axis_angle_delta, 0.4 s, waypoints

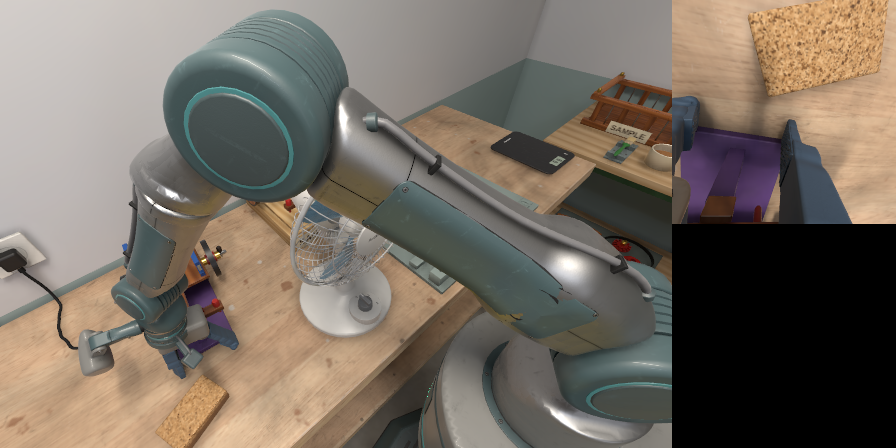R 552 317 15, 7 15 -99, 28 95 16, 90. Base. Camera 131 303 658, 49 -52 -70, -75 -66 -4

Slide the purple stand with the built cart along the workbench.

position: 4.4 -1.3 -0.1; rotation: -0.12 -0.59 0.80 1.9
base: 0.0 0.0 0.0
